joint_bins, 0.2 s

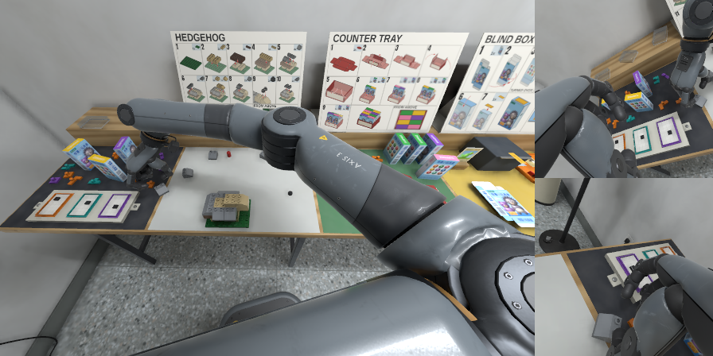R joints 92 3 -75 48 119 -62 -52, 546 240 53, -2 0 -100, -28 96 1, 23, tips 17 19 107, 26 73 109, 6 44 75, -13 40 67. L joints 108 137 -78 140 105 -74 29, 399 387 304, 1 -1 -100, -100 -2 -1, 22, tips 18 -20 107, 26 -73 109, 6 -44 75, -13 -40 67. Torso joints 527. Head -14 51. Camera 125 -18 497, 61 -16 -77, -24 -97 0

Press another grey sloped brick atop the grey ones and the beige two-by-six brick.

128 127 128 126 129 128 127 60 128 128 128 128 128 128 128 128 128 128 128 128 128 127 129 127 129 128 128 60 128 128 128 128 128 128 128 128 128 128 128 128 127 128 128
